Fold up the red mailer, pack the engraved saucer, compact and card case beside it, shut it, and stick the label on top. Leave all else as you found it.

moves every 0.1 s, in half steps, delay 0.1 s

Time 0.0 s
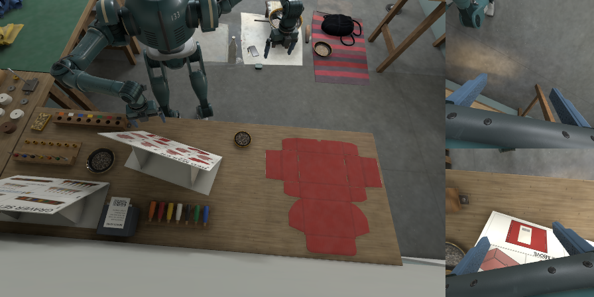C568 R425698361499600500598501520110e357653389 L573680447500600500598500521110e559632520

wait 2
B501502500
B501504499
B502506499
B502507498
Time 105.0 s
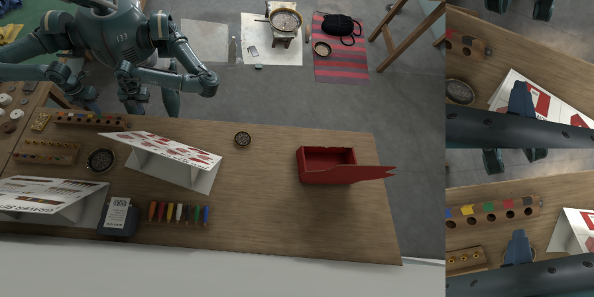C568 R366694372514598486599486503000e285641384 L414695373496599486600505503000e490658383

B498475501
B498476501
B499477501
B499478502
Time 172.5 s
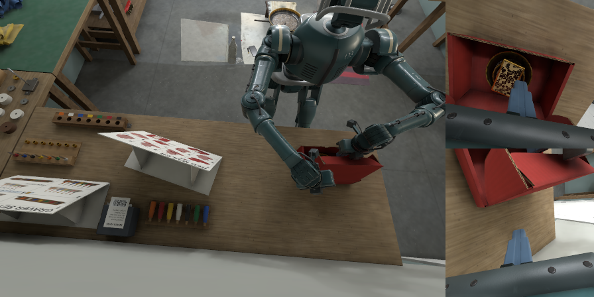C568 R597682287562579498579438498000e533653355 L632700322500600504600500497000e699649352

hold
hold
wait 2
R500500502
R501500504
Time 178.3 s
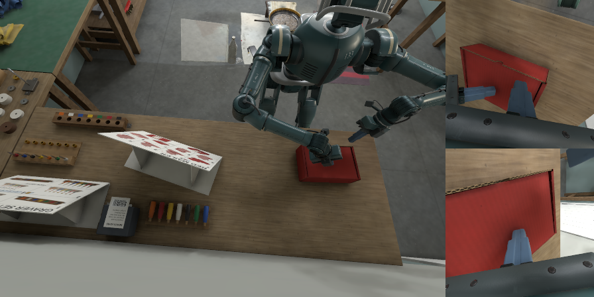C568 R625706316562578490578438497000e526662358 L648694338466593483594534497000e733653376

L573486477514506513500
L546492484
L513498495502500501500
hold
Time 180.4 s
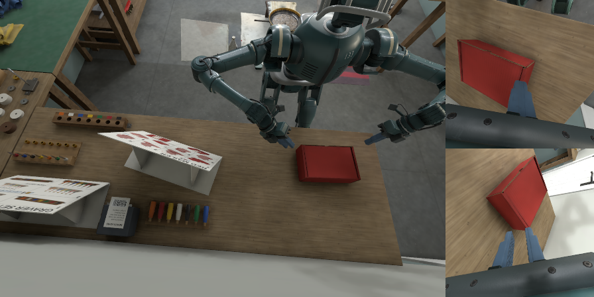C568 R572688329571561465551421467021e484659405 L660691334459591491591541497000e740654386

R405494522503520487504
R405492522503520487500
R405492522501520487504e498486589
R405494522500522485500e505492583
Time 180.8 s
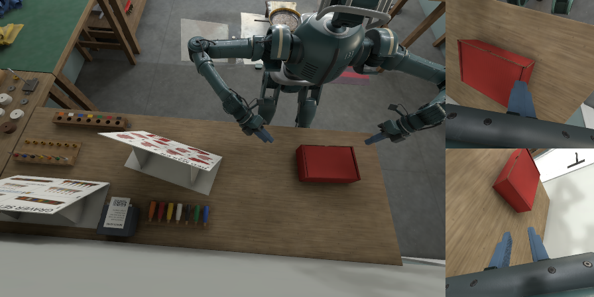C568 R551686335571553454536416459029e480655428 L660691334459591491591541497000e740654386

R405494522502522485503
R405494522503520487500
R402494521503520487504
R402494521502520485500
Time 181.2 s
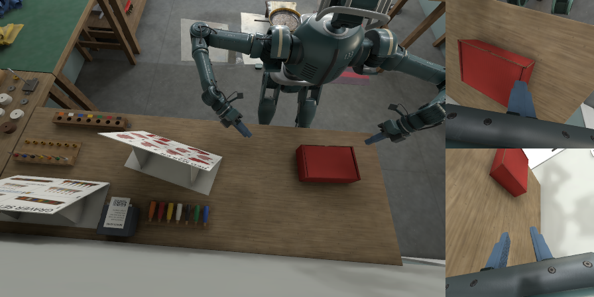C568 R529684340568546443520414454036e482653445 L660691334459591491591541497000e740654385

R405492522502520485504
R403492523503522487500
R410494521501520487500
R446498514500512492500
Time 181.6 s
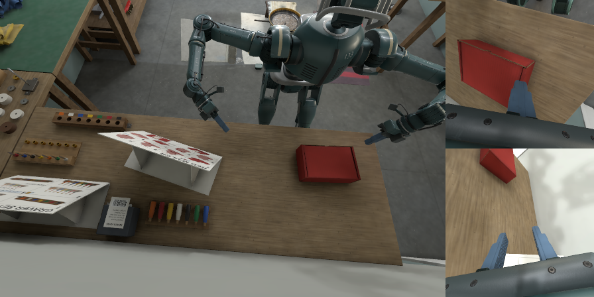C568 R507682345563540433502413450044e485652455 L660691334459591491591541497000e740654385

R483500504
hold
hold
hold
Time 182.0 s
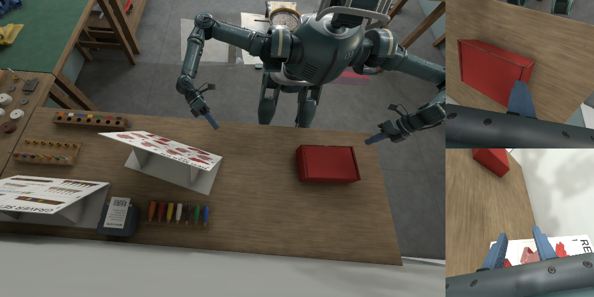C568 R500682347561537430496413450044e486653457 L660691334459591491591541497000e740654385

B500499500
B500497500
B500494500
B500491500
B500488500
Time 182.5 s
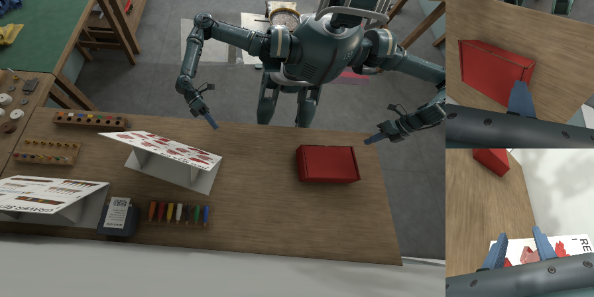C568 R499682347561537430496413450044e485652457 L659691334459591491591541497000e738654386

B500486500
B500484500
B500482500
B500480500
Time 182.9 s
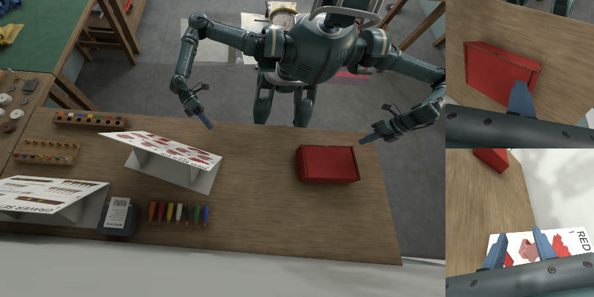C568 R493682347561537430496413450044e479652457 L653691334459591491591541497000e732654386

B499478500
B499475500
B500474500
B500472500
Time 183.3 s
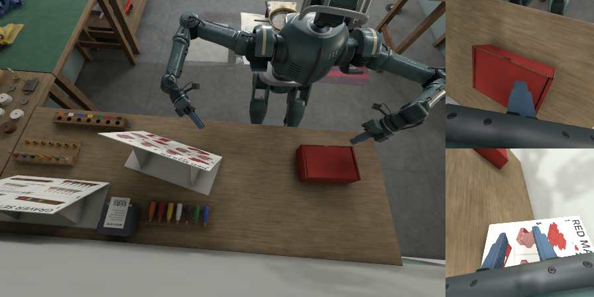C568 R483682347561537430496413450044e469652458 L643691335459591491591541497000e722654386

B500470500
B500468500
B500467500
B500466500
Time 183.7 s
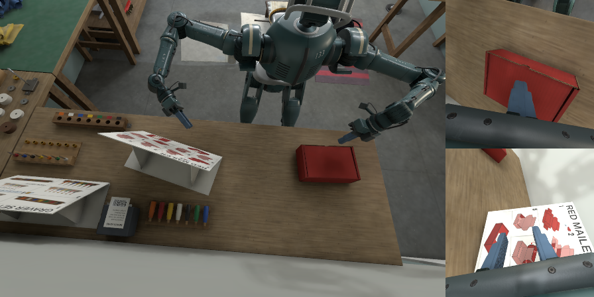C568 R470682348561537430496413450044e456652458 L630691335459591491591541497000e709654387

B499465500
B499464500
B500463500
B500462500
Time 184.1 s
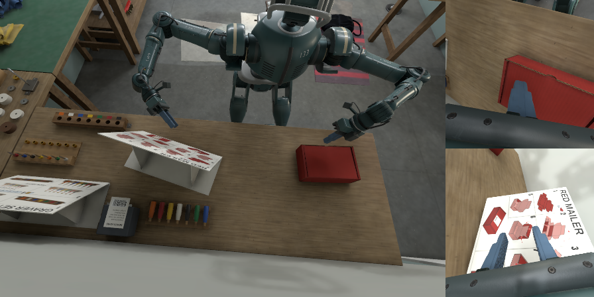C568 R454682349561537430496413450044e440652459 L614691336459591491591541497000e693654387

B500461500
B500461500
B500461500
B499461500
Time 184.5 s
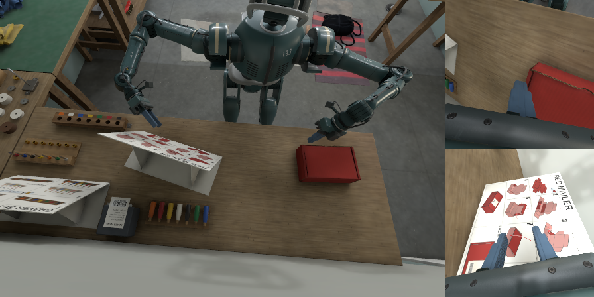C568 R437682349561537430496413450044e423652459 L597691337459591491591541497000e676654388

B499461500
B500462500
B500462500
B500462500
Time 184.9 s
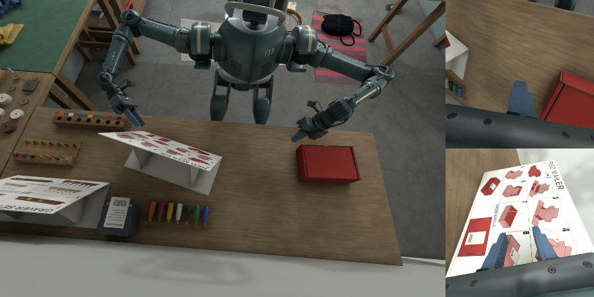C568 R420682350561537430496413450044e405652460 L579691337459591491591541497000e659654389

B499463500
B499464500
L500500500 B500466500
B500467500
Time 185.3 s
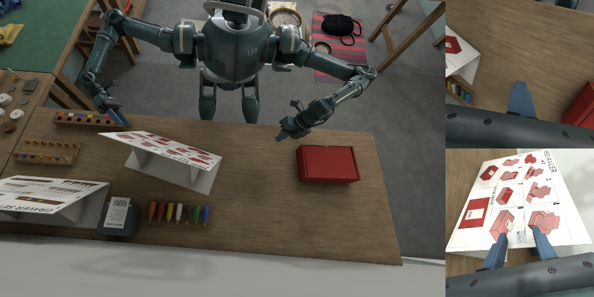C568 R403682351561537430496413450044e389652461 L563691338459591491591541497000e642654389

B500468500
B500469500
B500471500
B500473500
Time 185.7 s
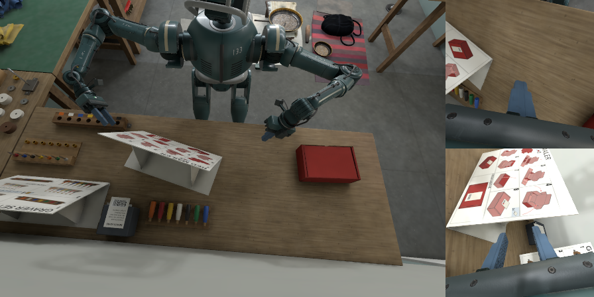C568 R388682351561537430496413450044e374652461 L548691338459591491591541497000e628654390

B499475500
B499477500
B500479500
B500481500
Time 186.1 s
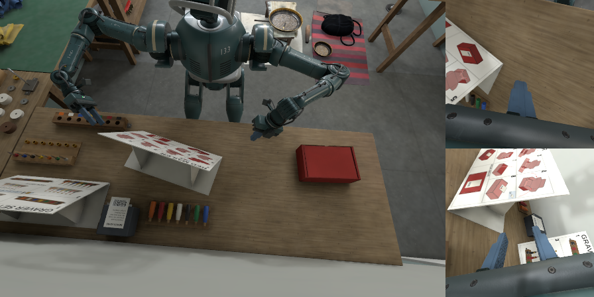C568 R377682352561537430496413450044e363652462 L537691339459591491591541497000e616654390

B500483500
B500485500
B500487500
B500490500
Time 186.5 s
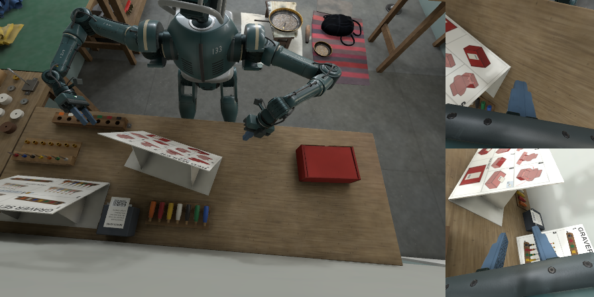C568 R369682352561537430496413450044e355652462 L529691339459591491591541497000e608654390

B500493500
B500496500
hold
hold
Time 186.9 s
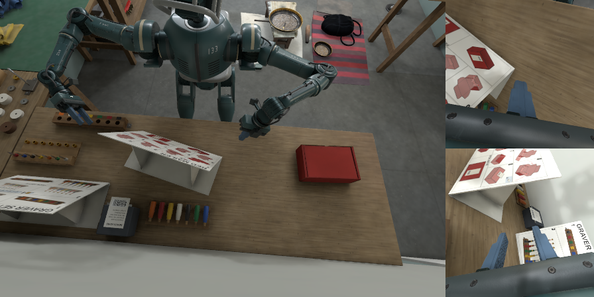C568 R366682352561537430496413450044e352652462 L525691339459591491591541497000e605654391

R511502462
R521506427
R525508413
R523506414
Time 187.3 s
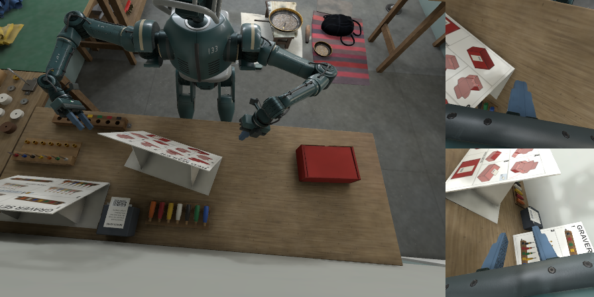C568 R368683344561537430496413450044e349653455 L526691339459591491591541497000e605654391

R522504416500502500500
R524506416
R524506417
R525508419
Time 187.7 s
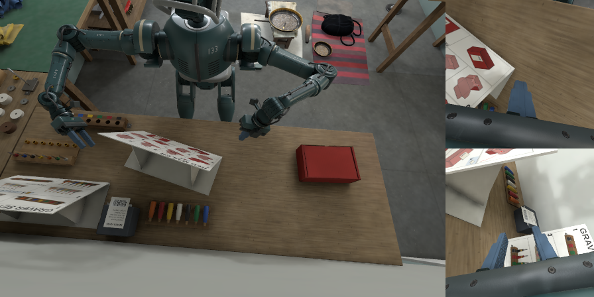C568 R374684325561538430496413450044e346656437 L526691339459591491591541497000e605654391

R526510425
R530512431
R535516435
R542520438
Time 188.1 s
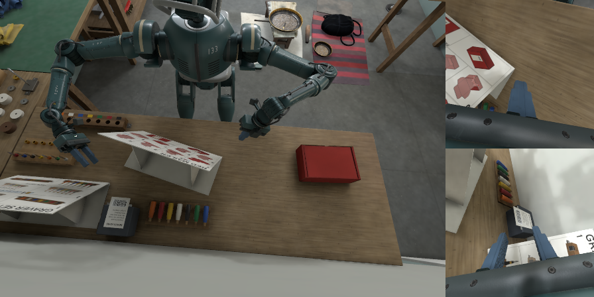C568 R380686308561538430496414450044e347659421 L526691339459591491591541497000e605654391

R543524442
R544524446
R544524447e521506443
R542524452
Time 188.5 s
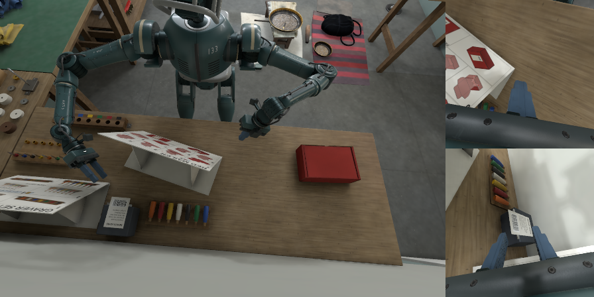C568 R389691294561538430496413450044e351662407 L526691339459591491591541497000e605654391

R526512471
hold
R498500500
hold
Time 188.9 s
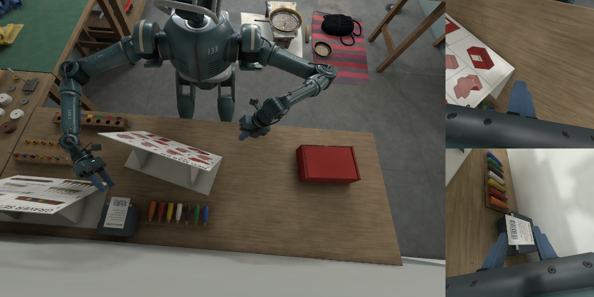C568 R395694288561538430496413450044e354663400 L526691339459591491591541497000e605654391

R502504500
R508518492
R514534484500502500500
R518538481
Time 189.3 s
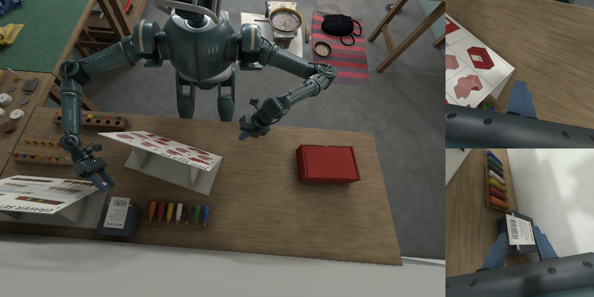C568 R396696287560538430496413450044e354664399 L526691339459591491591541497000e605654391

R518534481
R517528479
R517522477
R517516479
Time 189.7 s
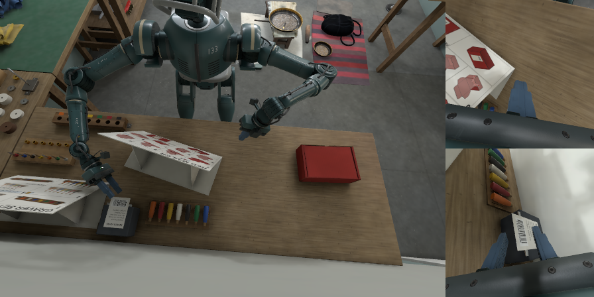C568 R400704282560538429496413450044e358668394 L525691339459591491591541497000e605654391

R516510482500500500478
R510494489
R503482497
R498484500
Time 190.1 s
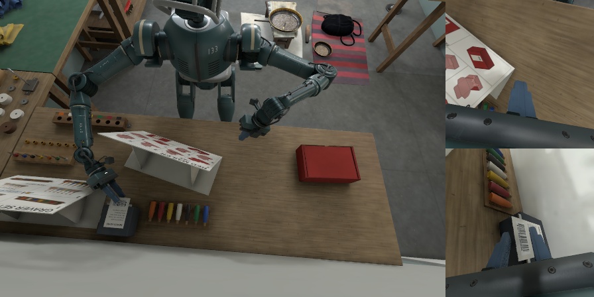C568 R403705279560538429496413450029e360669390 L526691339459591491591541497000e605654391

hold
hold
R500500500500500500478
hold
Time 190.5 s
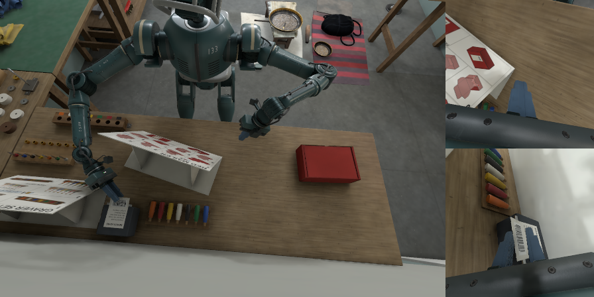C568 R403704279560538429496413450022e360668390 L525691339459591491591541497000e605654391

hold
hold
hold
R500502502
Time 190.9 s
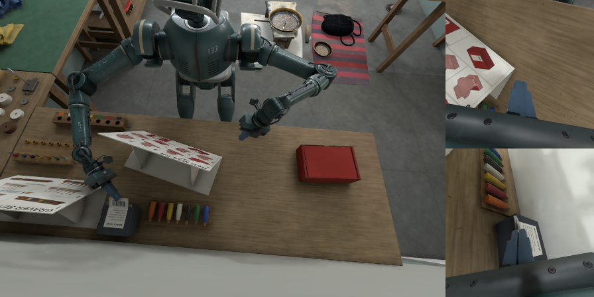C568 R403703278560537429496413450000e360668390 L526691339459591491591541497000e605654391

hold
hold
R500476502 L521500503
R499450502502500500500 L543500506
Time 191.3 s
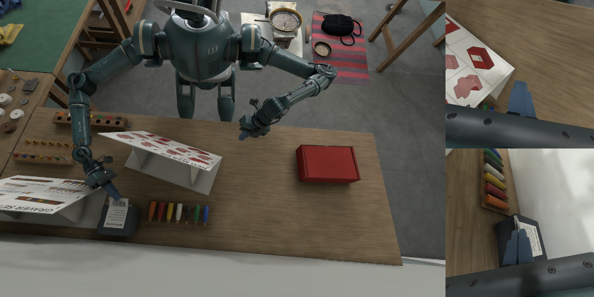C568 R403703278560537429496413451000e360668390 L526691339459591491591541497000e605654391

R497424505502500500500 L550498508
R495418505506500500500 L548498509
R494412501506500500500e494446501 L549500506
R496408501504500499500e500446500 L549500506
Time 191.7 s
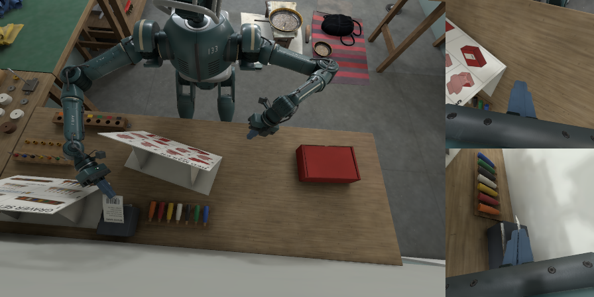C568 R402689279560539430496415448000e358660392 L535691341459591491591541497000e609655398

R499404502504500499500e500456502 L549500506
R500402502e504456499 L549500506
R502398500 L549500506
R502396500502500500500 L547500507
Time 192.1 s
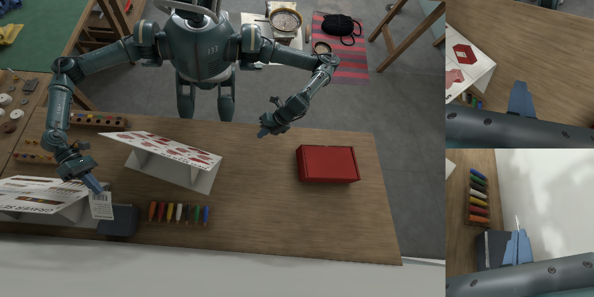C568 R402668280560541431495416446000e359649392 L546691342459591491591541497000e612655407

R502398500 L547500507
R502400500 L549500506
R508404506 L549500506
R516416514502498500500 L545500507
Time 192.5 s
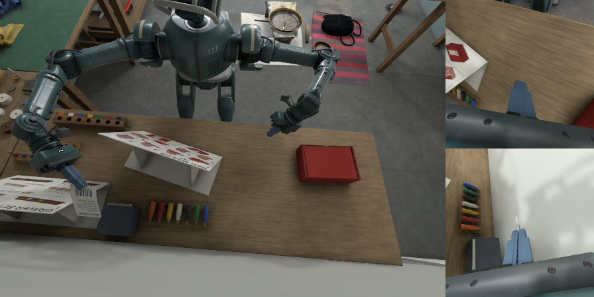C568 R402645280560542431495417445000e362640390 L557691344459591491591541497000e614656414

R528436528 L528500505500498498500
R542460543502500500500
R554482558502500500500e479480540
R567494570
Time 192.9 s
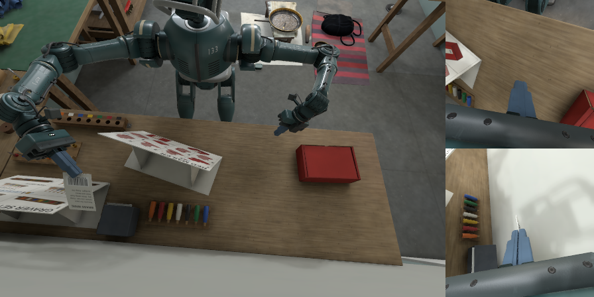C568 R408631286560542432495417444000e362634392 L563691345459591491591541497000e615656417

R571500575502498501500
R571502577
R571502575502498500500
R573502574504498499500
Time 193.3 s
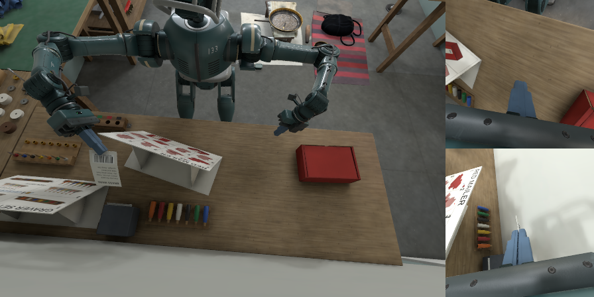C568 R423630302560544433496418443000e358632401 L563691345459591491591541497000e615655417

R573504574
R571502575502498500500e499480521
R571502577502498500500
R571502575504498499500
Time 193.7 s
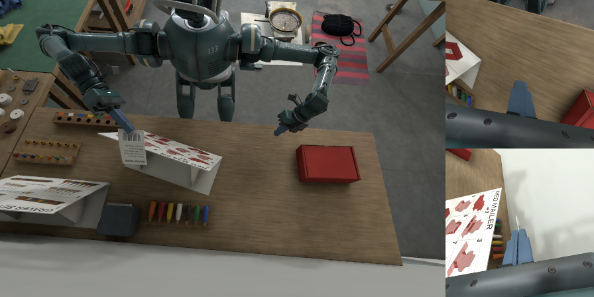C568 R439630318561544434496419442000e356629406 L563691345459591491591541497000e615655417

R572508571
R574514564
R574520556502498501500e525458494
R574528547504498501500e532454488
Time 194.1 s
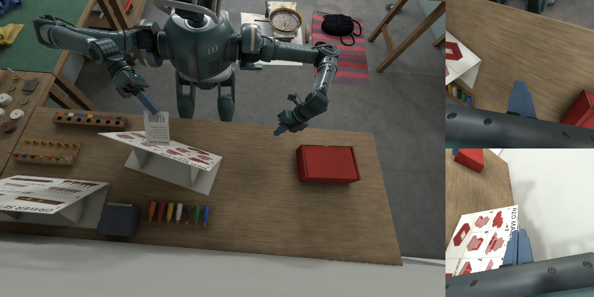C568 R456632334561545435496420441000e359623407 L563691345459591491591541497000e615655417

R576536539504498499500e540456478
R578544532504498499500
R578552522504498499500
R578560515
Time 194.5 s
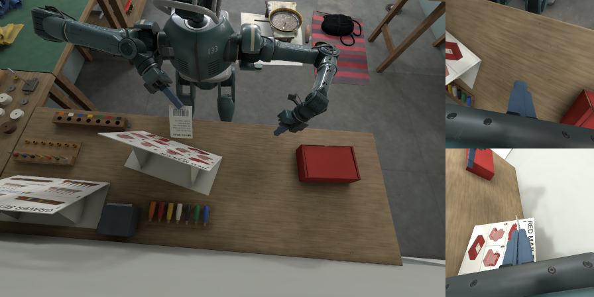C568 R472639343562547437497421439000e368612402 L563691345459591491591540497000e615655417

R579564509504498499500
R581566508e580494424
R578564507502500500500e584504425
R580564505502498500500e586518424
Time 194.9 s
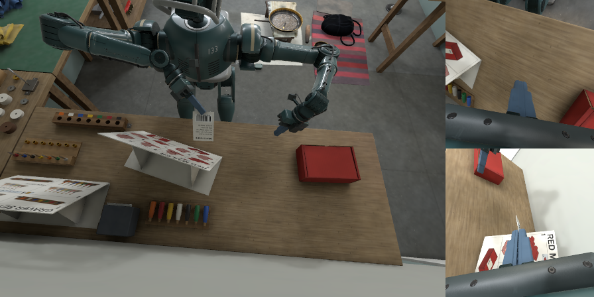C568 R490653345563548439498422437000e384608387 L563691345460591491591540498000e615655417

R578564497504498499500e587528428
R575560487e585534437
R572556474e579540447
R568554460502500500500e571544455
